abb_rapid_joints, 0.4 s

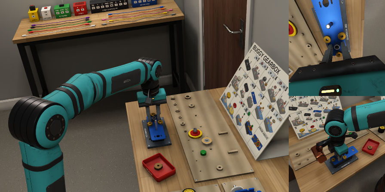R joints 9 5 102 0 73 -38, 688 -104 65, 0 0 -100, -48 88 0, 27. Camera -427 -597 928, 77 36 -53, 37 -93 -10
MoveAbsJ [9.4,4.8,102.2,-0.2,72.7,-37.9], vmax, fine, tool0;
g_MoveTo 27.0;

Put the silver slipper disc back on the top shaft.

MoveAbsJ [11.7,4.0,97.8,-0.2,77.9,-40.3], vmax, fine, tool0;
g_MoveTo 52.0;
